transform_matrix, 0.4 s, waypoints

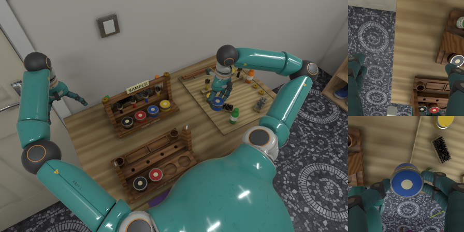R 361 -300 193, 1 -1 -100, 13 -99 1, 47, tips 0 -32 145, 12 32 146, -12 32 146. L 645 238 225, 0 0 -100, 0 -100 0, 126, tips 0 75 145, 12 -74 147, -12 -74 147. Base. Camera -68 218 924, 51 -35 -79, -58 -82 -1
right matrix: 0.992 0.127 0.009 0.361 0.127 -0.992 -0.008 -0.300 0.007 0.010 -1.000 0.193; gripper: 0.047; thumb: 0.000 -0.032 0.145; index: 0.012 0.032 0.146; middle: -0.012 0.032 0.146
left matrix: 1.000 0.000 -0.003 0.645 0.000 -1.000 -0.003 0.238 -0.003 0.003 -1.000 0.225; gripper: 0.126; thumb: 0.000 0.075 0.145; index: 0.012 -0.074 0.147; middle: -0.012 -0.074 0.147
base: 0.000 0.000 0.000

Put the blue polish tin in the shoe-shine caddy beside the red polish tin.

right matrix: 0.924 0.383 0.006 0.324 0.383 -0.924 0.003 -0.161 0.007 0.000 -1.000 0.222; gripper: 0.032; thumb: 0.000 -0.020 0.142; index: 0.012 0.021 0.144; middle: -0.012 0.021 0.144
left matrix: 1.000 0.000 -0.003 0.645 0.000 -1.000 -0.004 0.238 -0.003 0.004 -1.000 0.225
